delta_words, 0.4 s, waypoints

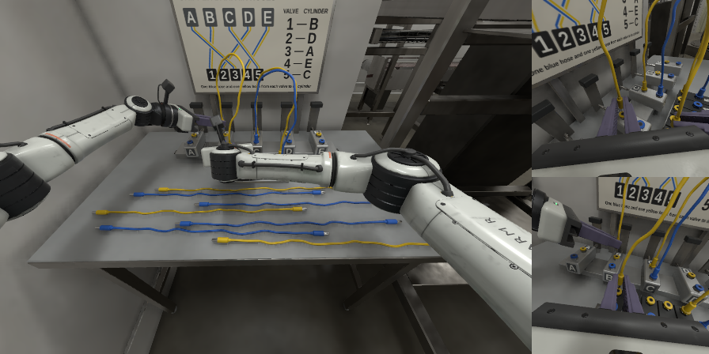R -121 337 512, -16 43 89, 98 0 18, 12. L -171 304 626, 67 42 61, 68 0 -74, 12. Base. Head 0 43. Camera 442, 0 68 73, 100 0 0

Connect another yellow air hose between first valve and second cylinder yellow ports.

R down 19 away 2 close 5 L right 2 down 18 away 2 close 5 B500500500
